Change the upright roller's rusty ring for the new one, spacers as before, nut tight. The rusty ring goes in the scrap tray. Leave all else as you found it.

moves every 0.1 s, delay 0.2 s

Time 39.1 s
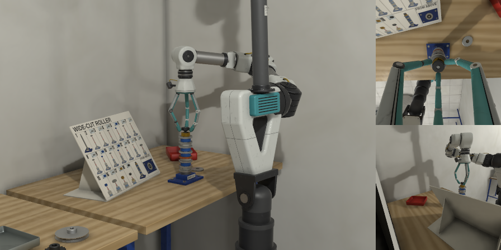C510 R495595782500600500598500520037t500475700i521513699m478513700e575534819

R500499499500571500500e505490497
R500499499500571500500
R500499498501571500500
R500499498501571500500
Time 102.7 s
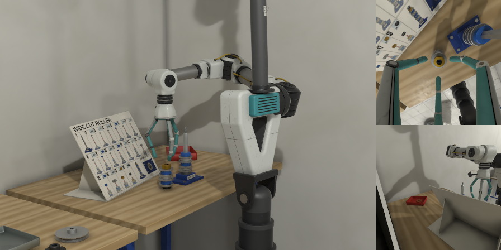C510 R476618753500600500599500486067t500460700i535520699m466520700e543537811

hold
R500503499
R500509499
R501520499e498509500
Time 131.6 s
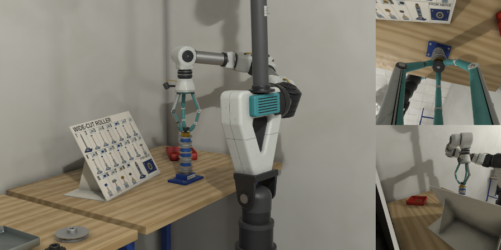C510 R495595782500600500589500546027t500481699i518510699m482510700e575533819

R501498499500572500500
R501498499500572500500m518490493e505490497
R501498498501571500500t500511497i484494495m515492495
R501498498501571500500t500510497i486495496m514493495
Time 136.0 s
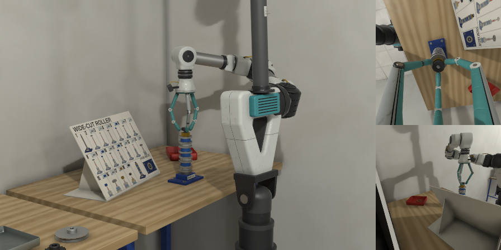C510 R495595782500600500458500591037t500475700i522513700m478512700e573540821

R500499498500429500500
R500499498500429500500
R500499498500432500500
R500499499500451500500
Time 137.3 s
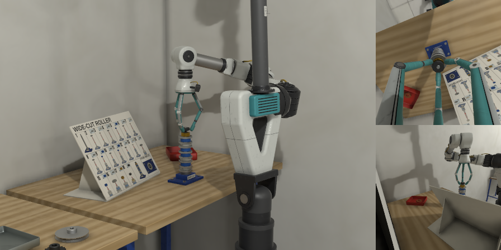C510 R495595782500600500401500489031t500478700i519511700m481511700e571545821

R500499499500525500500t500505498i496498499m506497498e505496500
R500499499500546500500t500510497i490495497m512492496
R500499499500562500500t500512497i487494495m515490495
R500499498500568500500m513490495e506492499
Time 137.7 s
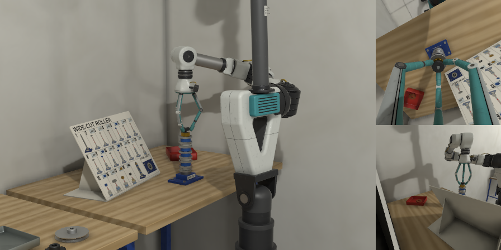C510 R495595782500600500401500512029t500479699i519509700m482512700e572543821

R499499498500570500500
R500499499500571500500i487495496m512489495
R500499499500572500500
R500499499500572500500e506493499
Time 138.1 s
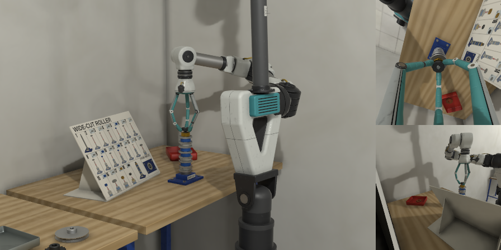C510 R495596782500600500439500579028t500480699i518509699m482511700e572540821

R500499498500571500500
R500499498501571500500
R500499498501571500500e506489498
R500499498501572500500
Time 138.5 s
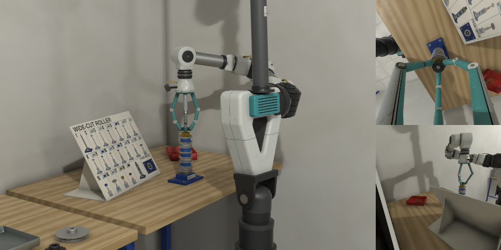C510 R495596782500600500517500599028t500480699i518509699m482511700e573538820

R500499498500572500500
R500499498500571501500i487496496
R500499499500571500500e506491498
R500499498501571500500
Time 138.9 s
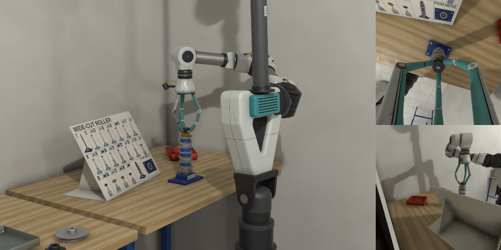C510 R495596782500600499584500555028t500480699i518510699m482511700e574534819

R501499498501571500500
R500499498500571500500
R500499498500572500500e506489497
R500499498500572500500i485495495m513489495
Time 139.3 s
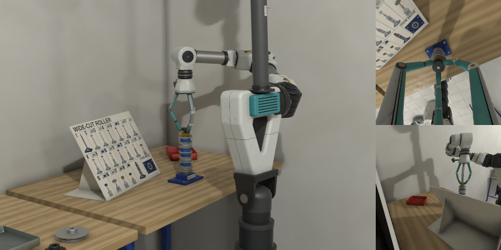C510 R495596782500600500597500476028t500480699i518510699m482511699e575531819

R500499498501571500500i486495495
R500499498500571500500
R500499498500571500500i485495495e506490497
R500499498500572500500t500512497m515488495
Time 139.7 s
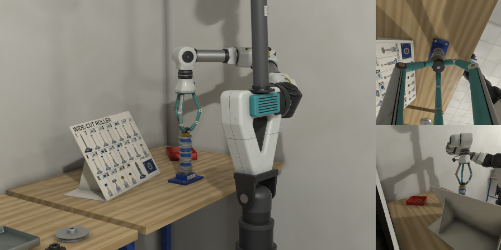C510 R495596782500600500549500413028t500480699i517510699m482511699e576527817

R500499498500571500500
R500499498500571500500e505488495
R499499498500571500500i485494495
R499499498500568500500
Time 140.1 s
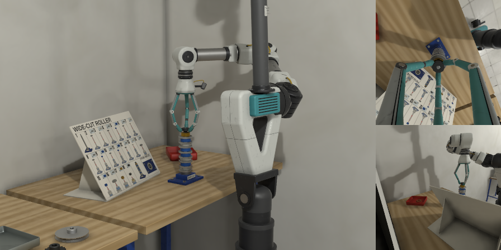C510 R495596782500600500469500405028t500480699i517510699m481510700e577523816

R499499498500549500500
R500499499500527500500
Rt500513496i484494495m517488494
hold
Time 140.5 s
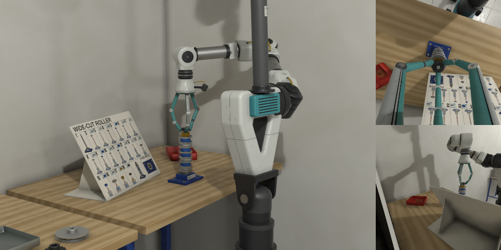C510 R495596782500600500420500440028t500480700i517510699m481510700e577519814

hold
Ri483493494
R499499498500499500500t500506498i492496497m509494497
R499499498500497500500t500499500i500499500m500500501
R499499499500485500500i501501500m499500500
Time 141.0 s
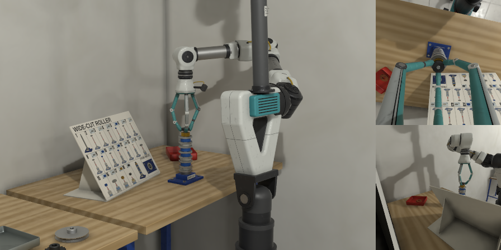C510 R495596782500600500419500442028t500480699i517510699m481511700e578519814

R500499499500464500500t500499500i501501500m498501500
R500499499500445500500t500499500i502501500e501511505
R500499499500434500500t500498500i502501500m498502500
R500499498500430500500t500498500i502501500m498501500
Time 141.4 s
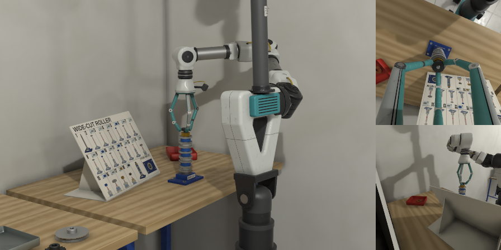C510 R495596782500600500442500419033t500477700i520512699m480511700e577522815

R500499498500429500500t500498500
R500499498500429500500e500513505
R500499498500429500500
R500498498501429500500
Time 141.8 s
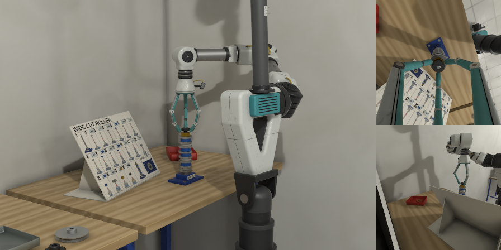C510 R495596782500600499519499402037t500475700i522512699m478512700e576526817

R500499498501429500500
R500499499500429500500e500512504
R500499498500429500500
R500499499500429500500
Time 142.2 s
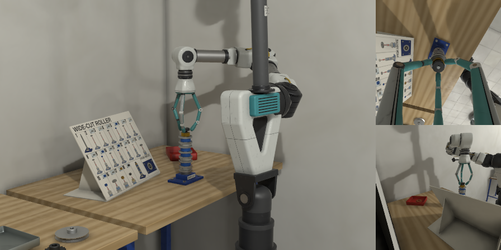C510 R495596782500600500590500456037t500475700i522512699m478512700e575530818

R500499498500428500500e501512504
R500499498500428500500
R500499498500429500500
R500499498500429500500e500511503
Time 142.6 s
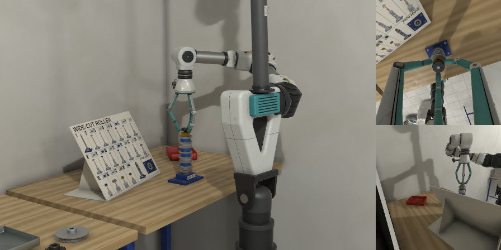C510 R495596782500600500597500526037t500475700i522512699m478512700e575533819

R500499499500429500500
R500499499500429500500
R500499498500429500500e499510502
R500499498500429500500
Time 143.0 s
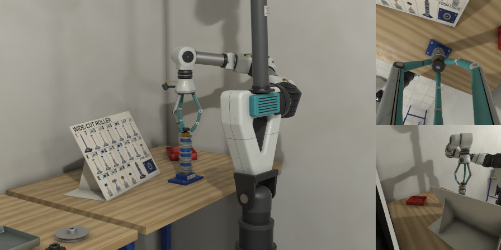C510 R495596782500600500547500588037t500475700i522512699m478512700e574537820

R500499498500429500500
R500499498500429500500
R500499499500429500500e501509502
R500499498500428500500
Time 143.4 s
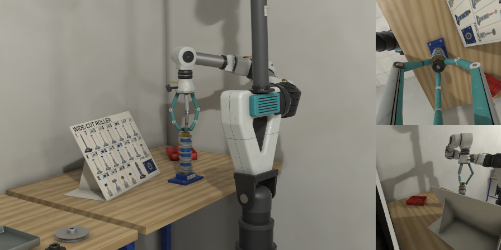C510 R495596782500600500467500595037t500475700i522512699m478512700e573540821

R500498498500428500500
R500499498500429500500
R499499499500429500500e500507502
R500499499501441500500
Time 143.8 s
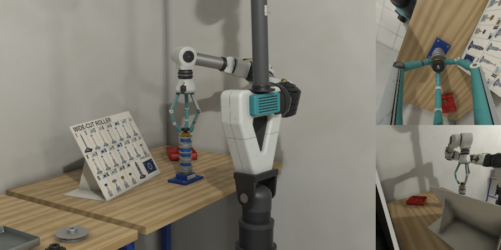C510 R495596782500600500408500540037t500475700i522512699m478512700e572543821

R500499498501463500500
hold
hold
hold
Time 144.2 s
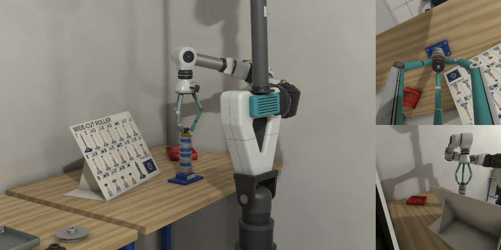C510 R495596782500600500401500489037t500475700i522512699m478512700e571544821

hold
Rt500503500i498499500m504498499
Rt500505500i496498500m506497499
R500499498500502500500t500505500i496498500
R500499498500506500500t500501500i496498500m504498500
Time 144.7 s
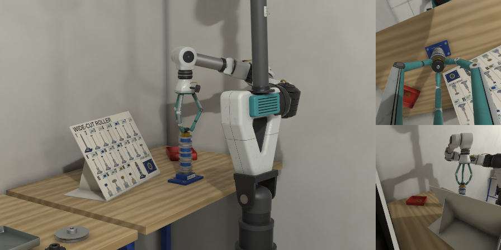C510 R495596782500600500401500489032t500477700i520511699m481511699e571544821

R500499498500525500500t500502500i499499500m501500500
R500499499500546500500t500507498i493496498m507496498
R500499499500562500500t500513496i487493495m513491495
R500499499500569500500t500515495i482491493m517486493e506492499
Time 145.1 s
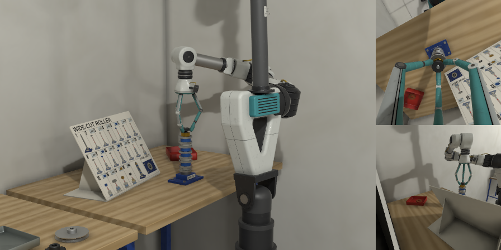C510 R495596782500600500401500512029t500478700i518510700m482512700e571543821

R500498499500571500500
R500498498500571500500i483492494
R500498498500571500500m516486493
R500498498500571500500i483493494e505493499
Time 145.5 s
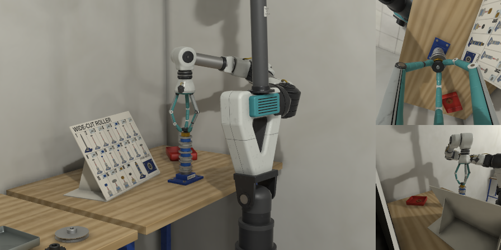C510 R495596782500600500439500580027t500480699i517509699m483512699e572541821

R501498498500571500500
R501498498500571500500m515485493
R501498498501571500500e507491499
R500498498501571500500
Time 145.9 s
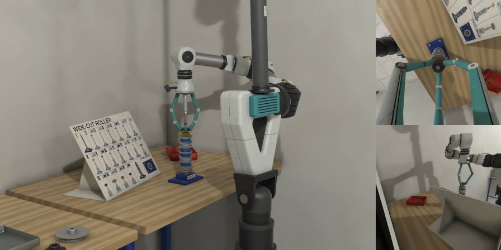C510 R495596782500600499517500599027t500480699i517510699m483512699e573538820

R500498498501572500500
R500498498500572501500e508490498
R500498498500572501500
R500498498500571500500
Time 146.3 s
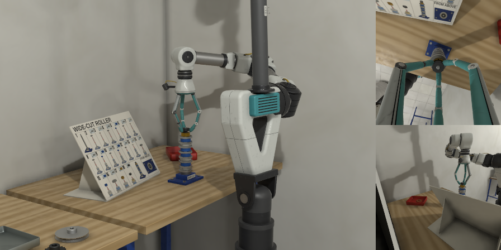C510 R495596782500600500584500555027t500480699i517510699m482511699e574535820

R500498498500571500500
R500498498500571500500e505490497
R500498497500571500500m515484493
R500498497501571500500
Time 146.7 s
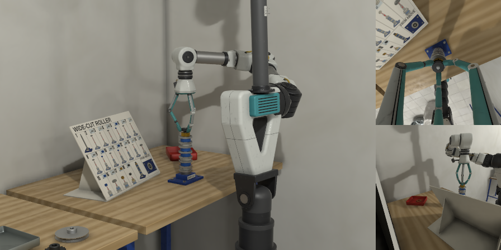C510 R495596782500600500597500476027t500480699i516510699m482511699e575531819

R499498498501571500500e504489497
R499498498500572500500
R499498498500572500500
R499499498500572500500e505488496
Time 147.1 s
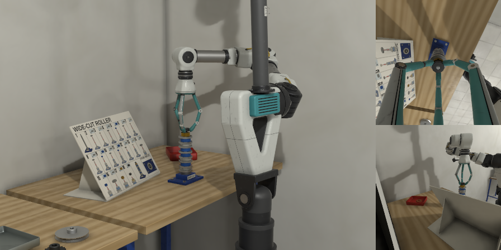C510 R495596782500600500549500413027t500480699i516510699m482511699e576527817

R499498498500571500500
R499498499501571500500
R499498499500571500500
R499498499500568500500e505488495
